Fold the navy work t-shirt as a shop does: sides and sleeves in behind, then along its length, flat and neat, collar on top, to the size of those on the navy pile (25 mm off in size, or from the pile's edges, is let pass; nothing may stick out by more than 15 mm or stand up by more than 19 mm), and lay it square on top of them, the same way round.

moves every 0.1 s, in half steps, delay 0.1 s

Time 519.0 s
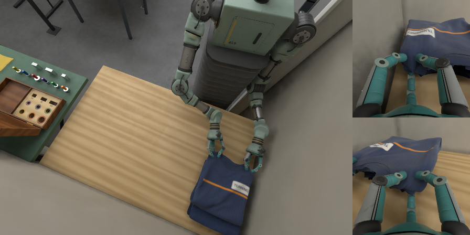C570 R576736272498519402414549512017t500483647i514508647m486508647e523694363 L624736252464521409416451522017t500516647i515492647m486492647e645715376

Rt500505500i496497500 Lt500494500i495503500m505503500
Rt500506500i495497500m505498500 Lt500494500i495503500m505503500
Rt500506500m505497500 Lt500494499i495503499m505504499
Rt500507499i494497499m506497499 Lt500493499i494503499m506504499
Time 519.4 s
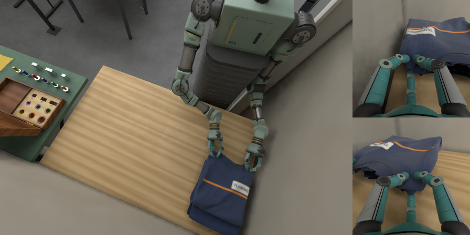C570 R576736272498519402414549512012t500487648i512506648m487507648e524694363 L624737252464521409416451522008t500512648i510494647m490493648e645715376

Rt500508499i493497499m507496499 Lt500493499i494503499m506505499
Rt500506498m503498498 Lt500497499m504504499
Rt500503498i492496498 Lt500499498i494503499m501502498
Rt500508496i492496495m509495495 Lt500499498i493504498m501502498
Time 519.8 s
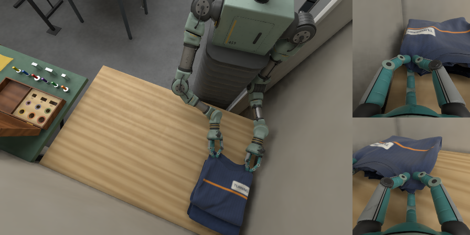C570 R576736272498519402414549512009t500489648i510505649m487507649e524694363 L624736252464521409416451522006t500511648i509495648m491493648e645715376

Rt500512494i487493492m515491492 Li492504498
Rt500516493i483491489m520489489 L499498502i494503498
Rm520489489 Lt500494497i491504495m508505496
Lt500490495i486507491m513508492
Lt500487494i483509488m517510490
Rt500515492
R499498502 L499496502t500488494
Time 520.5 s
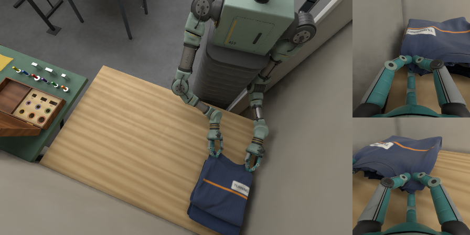C570 R576736272498519402414549512007t500490648i509505648m488507648e524694363 L624736252464521409416451522003t500510647i506497648m490494647e645715376

R499492502 L499490502
R501484504 L501484504
R499468502 L499468502
R498454499497500501500 L498454499498500499500
R493438489495500502500 L494436487496500501500e476494485
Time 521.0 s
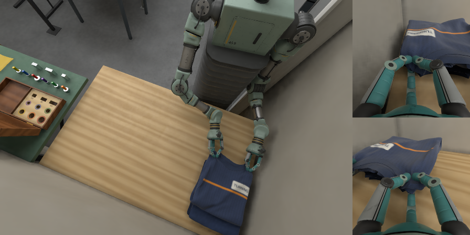C570 R576733272498519402414549512006t500490648i508505648m488507648e522693363 L623733252464521409416451522002t500510647i506498648m491495647e643715376

R489428477493500502500 L491428476495500502500e474490472
R488422468493500502500 L488422468492500504500e475488462
R485422463493500502500 L487422464490500505500e480488459
R485420463493500502500 L487422464488500504500
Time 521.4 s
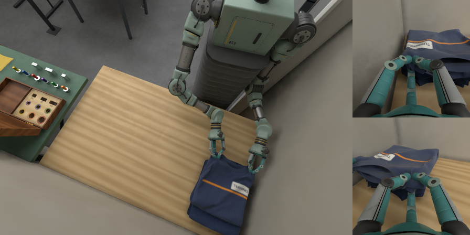C570 R574722268497516401413549510006t500490648i508505647m489507648e518689359 L622722248464517408416451524002t500510647i506498648m491495647e640714372

R487420466493500502500 L487422466485500505500
R486420468495500502500 L487420466483500505500
R488420468495500502500 L488420468483500505500
R486420468493500502500 L488420466483500505500
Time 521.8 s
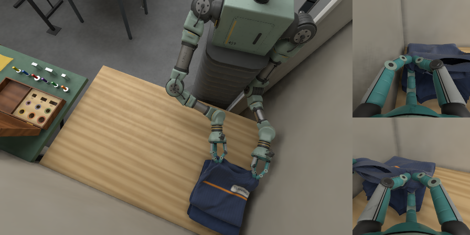C570 R572710261497513401413548509006t500490648i508505647m489507648e515683355 L620710242464509407418450528002t500510647i506498648m491495647e638712366

R488420468493500502500 L488422468485500505500
R486420468493500502500 L486420468487500506500e482478455
R486420468495500502500 L486420468490500505500e478476454
R485420469495500502500 L485420469490500505500e476474454
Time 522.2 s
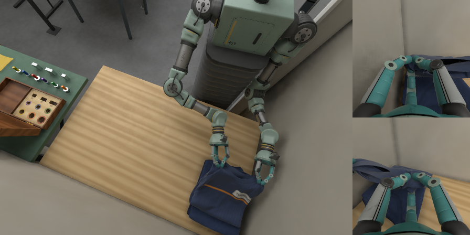C570 R570697255497509400412547507006t500490648i508505648m489507648e513676351 L618697236463500407419450532002t500510647i506498648m491495647e636709359

R485420469493500502500 L487420470490500503500
R486420472493500502500 L487420470492500504500
R488418473493500502500 L489418471492500504500
R488418473495500502500 L488418473492500504500
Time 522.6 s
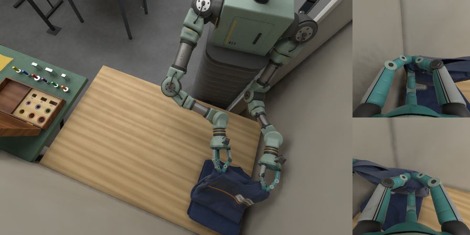C570 R567684250497506400411546505006t500490648i508505648m489507648e511669347 L615684230463495407421450534002t500510647i506498648m491495647e633705352

R488418473495500502500e492446474 L488418473490500503500
R488418475493500502500 L490416475490500503500
R489416477493500502500 L489418477490500503500
R490422480493500502500 L492422480492500504500
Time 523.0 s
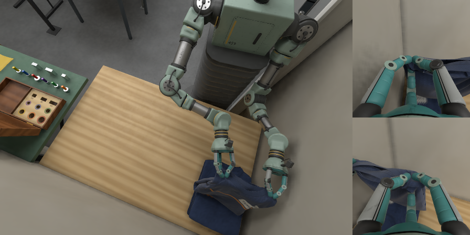C570 R565671245497503400411545504006t500490648i508505648m489507648e509661344 L613670225463490408422450537002t500510647i506498648m491495647e630700345

R491430484495500502500 L493430485493500502500e483468464
R493448489 L496446488495500502500
R496462494497500501500 L496462494496500501500
L497478497
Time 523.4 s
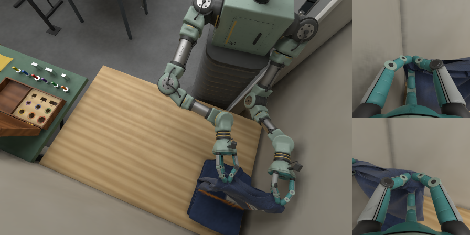C570 R564660242497500400410544503006t500490648i509505648m489507648e508655342 L612659222463486408422450539002t500510647i506498648m491495647e628696341

R500488500
hold
hold
R501496504
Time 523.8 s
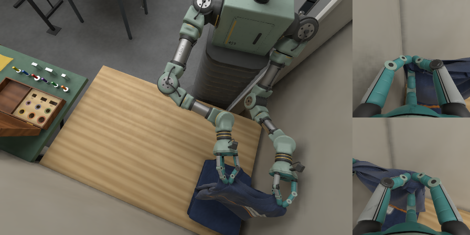C570 R564658241497500400410544503006t500490648i509505648m489507648e508655341 L612658221463485408422451539002t500510647i506498648m491495647e628695340

hold
hold
L501496504
hold
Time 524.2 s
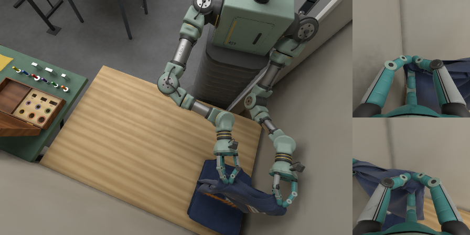C570 R564658241497500400410544503006t500490648i509505648m489507648e508655342 L612658221463485408422451539002t500510647i506498648m491495647e628695340

hold
L501494504
hold
hold
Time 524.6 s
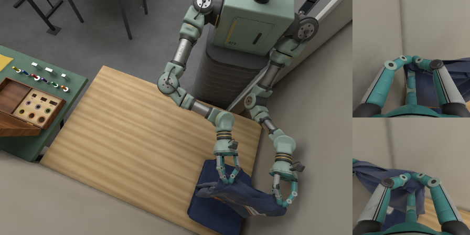C570 R564658241497500400410544503006t500490648i509505648m489507648e508655342 L612658221463485408422451539002t500510647i506498648m491495647e628695340

hold
hold
hold
hold
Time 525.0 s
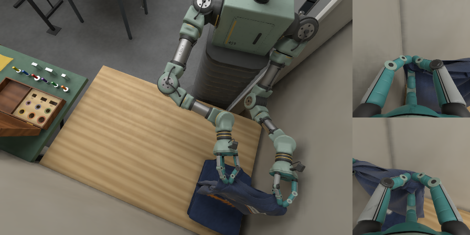C570 R564658241497500400410544503006t500490648i509505648m489507648e508655342 L612658221463485408422451539002t500510647i506498648m491495647e628695340

hold
hold
hold
hold
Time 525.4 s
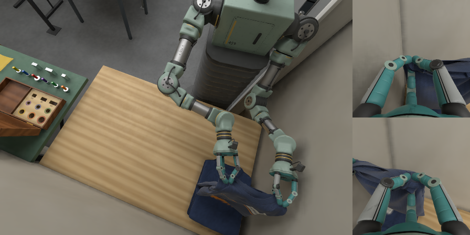C570 R564658241497500400410544503006t500490648i509505648m489507648e508655342 L612658221463485408422451539002t500510647i506498648m491495647e628695340

hold
R485504463 L487500464504498499500
R470510422 L474504423511498498500
R458516388500500500500 L462506391515498495500
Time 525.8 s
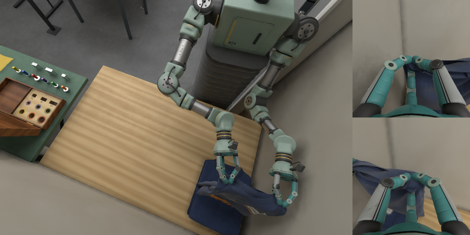C570 R563659239497500400410544503006t500490648i509505648m489507648e510654340 L611658219464486408422450538002t500510647i506498648m491495647e627692336

R458516388 L462510391517498493500
R475512432 L478506435510498495500
R499504491 L500500494503498499500e491484488
R523504557 L524500559495498502500
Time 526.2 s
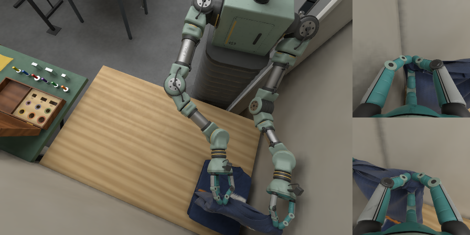C570 R557662222497500400410544503006t500490648i509505648m489507648e516651337 L606661202464495407420450533002t500510647i506498648m491495647e627682327

R533504588501500498500 L532502590492498504500
R515500548 L515498548496498501500
R489494477 L489494477503500499500
R468498417504500499500 L468496417510500497500
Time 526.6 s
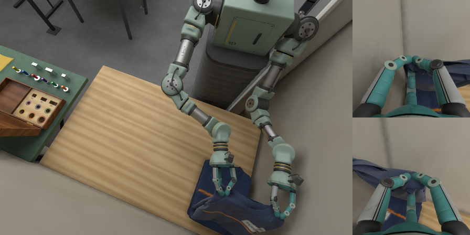C570 R560663230497500400411545503006t500490648i509505648m489507648e513653339 L609661211465492407420450534002t500510647i506498648m491495647e626688333

R460508395510500497500 L462508396515500495500
R463520407515500495500 L465520407515500495500
R469530430517500493500 L472530429515500495500
R480558459520500492500 L482560460517500493500
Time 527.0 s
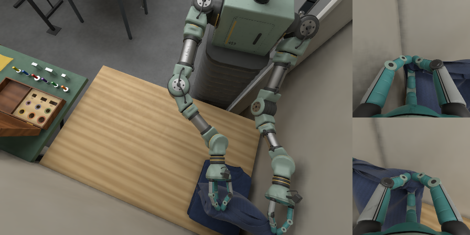C570 R555666214497506400411546505006t500490648i509505648m489507648e523648334 L603664195465499406419450530002t500510647i506498648m491495647e628673320

R489592483522500493500 L491592484518500491500
R497620503522500491500 L499620504520500492500e519478481
R505630517522500491500 L506630519520500492500
R513622536518500491500 L512622538517500493500
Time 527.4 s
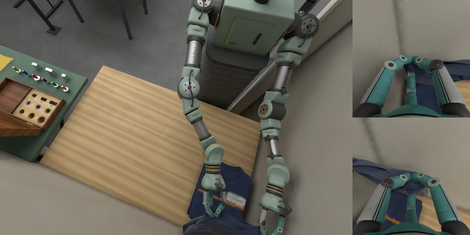C570 R553682210498518402414549511006t500490648i508505647m489507648e533653334 L602680191465510407417450525002t500510647i506498648m491495647e631670317

R516606550513500494500 L516606552512500496500
R513568547 L513568547
R506532532504500499500 L506528532503500499500
L500500517
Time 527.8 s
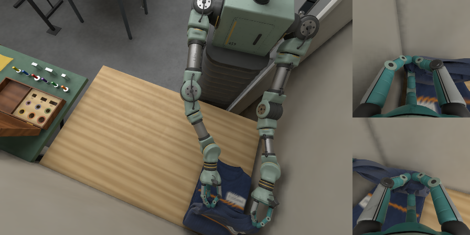C570 R555699216499525403415551515006t500490648i508505647m489507648e532660336 L604698197466517408416451522002t500510647i506498648m491495647e632679322

hold
hold
hold
hold
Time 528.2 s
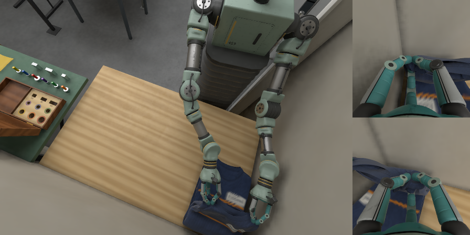C570 R555700217499526404415551515006t500490648i508505647m489507648e532660336 L604698198466518408416451522002t500510647i506498648m491495647e632679323

hold
R499492508 L499490510
L500490511
hold
R497494508
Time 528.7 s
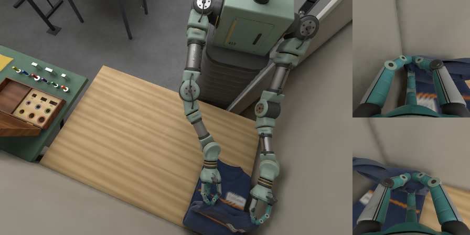C570 R556700217499526404415551515006t500490648i508505647m489507648e531660336 L604698198466518408416451522002t500510647i506498648m491495647e631679323

hold
hold
hold
hold
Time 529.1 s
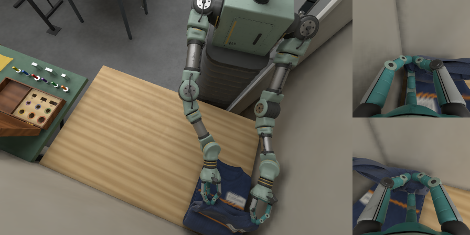C570 R555700217499526404415551515006t500490648i508505647m489507648e531660336 L604698198466518408416451522002t500510647i506498648m491495647e631680323

R500496511 L500494513
R503496516498500499500 L504494518
R509496529497500501500 L508494532497500501500
R514496539496500501500 L513494543495500502500
R516496550495500502500 L515496554493500502500
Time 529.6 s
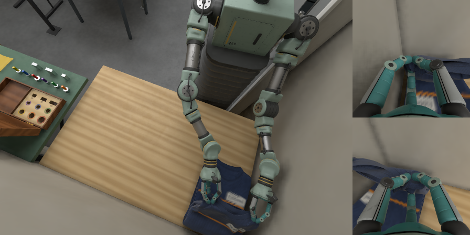C570 R556700220499526403415551515006t500490648i508505647m489507648e527661338 L605698200466517408416451522002t500510647i506498648m491495647e631684327

R519498555493500502500 L518498559493500502500
R520502558 L519502560495500502500e497546550
R521506556496500501500 L522506558
R519514555496500501500 L521514556497500501500
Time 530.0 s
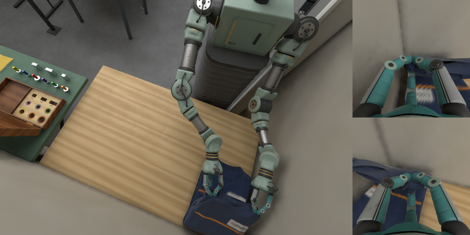C570 R560700228498523403415550513006t500490648i508505647m489507648e521665341 L608698209466514407416451524002t500510647i506498648m491495647e630693336

R520522553495500502500 L520524553
R517528548495500502500 L517530548
R516528539 L515530543
R511522529496500501500 L512522532497500501500
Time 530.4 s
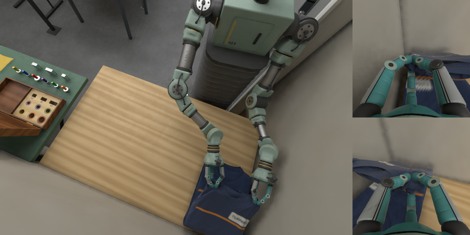C570 R563704236498521402414550512006t500490648i508505647m489507648e519671345 L611703218465513407416450524002t500510647i506498648m491495647e632700344

R507514522 L507514523
L504506512
hold
R499498504
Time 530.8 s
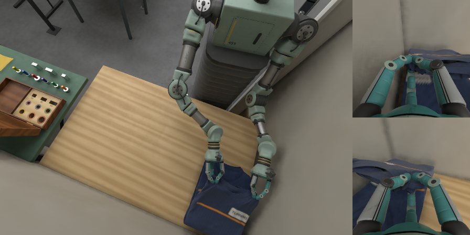C570 R564707239498519402414550511006t500490648i508505647m489507648e520673346 L613706221465512407417450524002t500510647i506498648m491495647e633702347

hold
L501496504
hold
hold
hold
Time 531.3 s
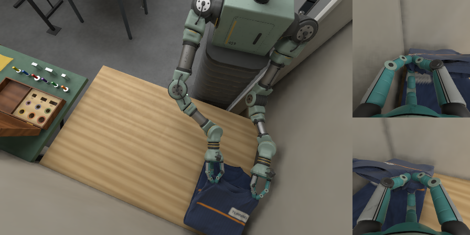C570 R564707239498519402414550511006t500490648i508505647m489507648e520674346 L613706221465512407417450524002t500510647i506498648m491495647e633702347

R499498502 L500498500
R500498500
hold
hold
hold
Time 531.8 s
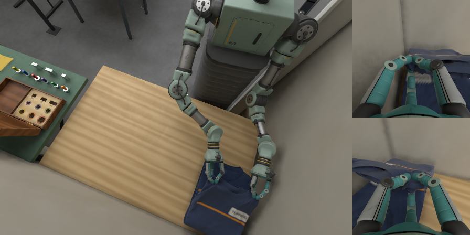C570 R564708239498519402414550511006t500490648i508505647m489507648e520674346 L613706221465512407417450524002t500510647i506498648m491495647e634702347

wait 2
R502498507 L502500505
R503502510 L503504510
R505510517 L507510517501500498500
R505516521 L509514524
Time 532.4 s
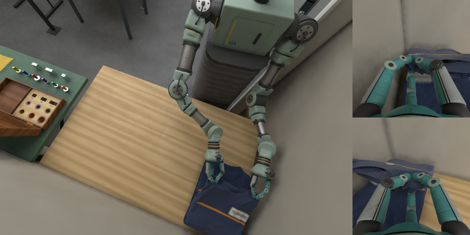C570 R564708240498519402414550511006t500490648i508505647m489507648e520674347 L613708222465513407417450524002t500510647i506498648m491495647e634702348

R508522526 L510520531
R511526529 L512526534502500501500
R511530529 L511532536
R511532529 L510532533502500501500e507514523
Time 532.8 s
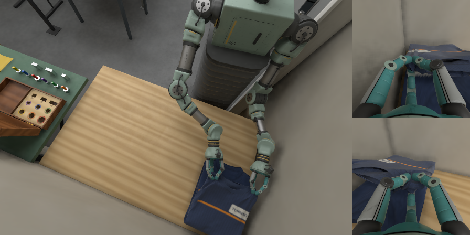C570 R566714244498519402414550511006t500490648i508505647m489507648e520678349 L616713227465514407417450524002t500510647i506498648m491495647e636705352

R509534529 L510534531503500499500e505512523
R510534527 L510536531505500498500
R508536526 L509536529506500496500
R509534524 L509538529508500496500
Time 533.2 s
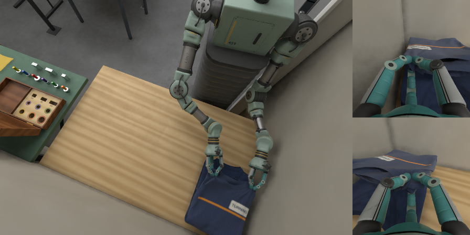C570 R568720248498519402414550511006t500490648i508505647m489507648e522682352 L617720232466517408416451522002t500510647i506498648m491495647e637708357

R507534522 L509534524
R505530517 L507530522505500498500
R504524514 L505524517504500499500
R502516511 L502516511
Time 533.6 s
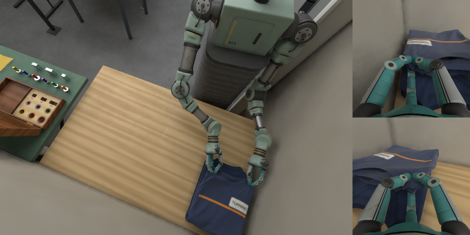C570 R569725250498519402414550511006t500490648i508505647m489507648e524685354 L618725235466520408415451521002t500510647i506498648m491495647e638709360

L502506507
hold
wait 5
R499496502
hold
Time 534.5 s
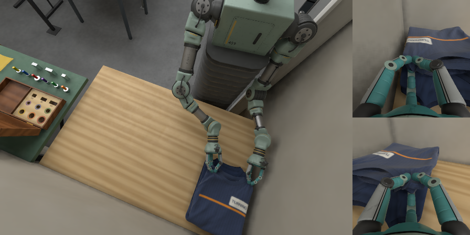C570 R569726251498519402414550511006t500490648i508505647m489507648e524686354 L619726235466520408415451521002t500510647i506498648m491495647e639710360

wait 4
R501496504 L501496504
L500496506
R502496507 L503496510
R501496509 L504496514
R502496513 L507496517
R502498513 L506498519
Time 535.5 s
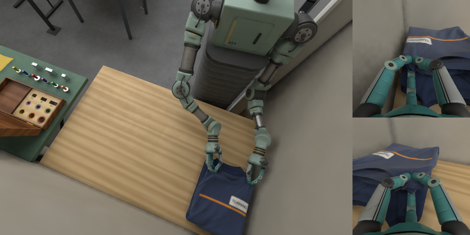C570 R569726252498519402414550511006t500490648i508505647m489507648e524686354 L619726236466520408415451521002t500510647i506498648m491495647e639710362

R504498514 L505498521
R504498514 L505496521
R504496514 L506496519
R502496511 L507496517
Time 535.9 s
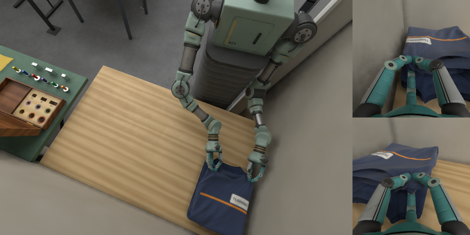C570 R570727254498519402414550511006t500490648i508505647m489507648e524687355 L620726239466520408415451521002t500510647i506498648m491495647e639711365

R501496509 L506496513
R502496507 L503496510
L502496507
hold
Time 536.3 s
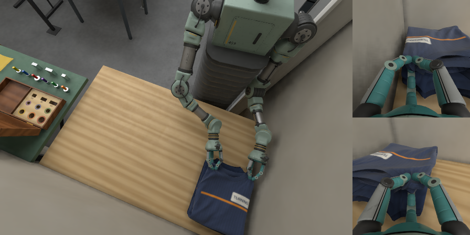C570 R570726255498519402414550511006t500490648i508505647m489507648e523687356 L621726241466520408415451521002t500510647i506498648m491495647e640712366

hold
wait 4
R497490501t500513493i485492490m518489489
R498482499t500508495i490495494m513492493
R497472497t500495498i504502498m499500497
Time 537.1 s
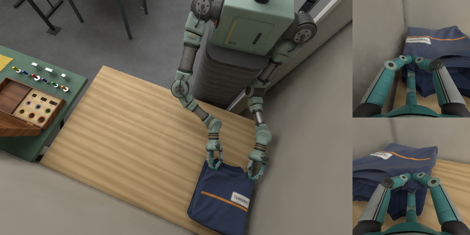C570 R570726255498519402414550511006t500490648i508505647m489507648e523687356 L621726241466520408415451521002t500510647i506498648m491495647e640712366

R499466497t500481499i516510499m487507498
R499472497t500477499i520513499m483510498
Rt500480500i519513500m482510499
R497492503t500492500i509505500m492505500
